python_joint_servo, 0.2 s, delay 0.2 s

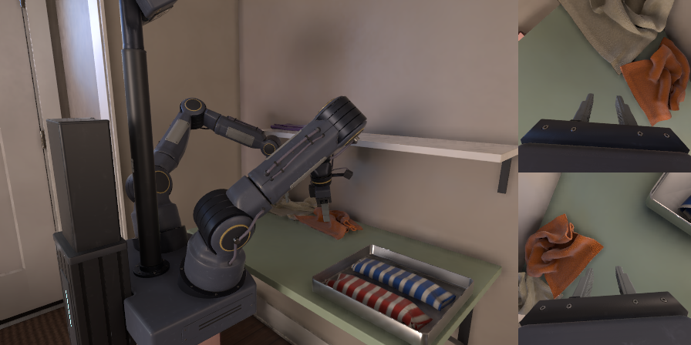R joints 10 46 38 92 -62 58 -76, 550 -106 102, 25 0 -97, -74 -64 -20, 40. L joints 11 45 39 93 -61 59 -82, 542 108 104, 23 -1 -97, 69 -70 17, 40. Torso joints 459. Base. Camera -319 -764 489, 64 74 -22, 76 -65 -1
right.servo_j([0.170, 0.797, 0.659, 1.614, -1.088, 1.014, -1.325])
right.gripper.move(0.040)
left.servo_j([0.192, 0.787, 0.684, 1.625, -1.064, 1.036, -1.426])
left.gripper.move(0.040)
torso.move(0.459)
base.move(0.000, 0.000, 0.000)

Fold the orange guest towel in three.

right.servo_j([0.184, 0.988, 0.645, 1.373, -1.043, 1.121, -1.575])
left.servo_j([0.152, 0.978, 0.665, 1.416, -1.027, 1.145, -1.633])
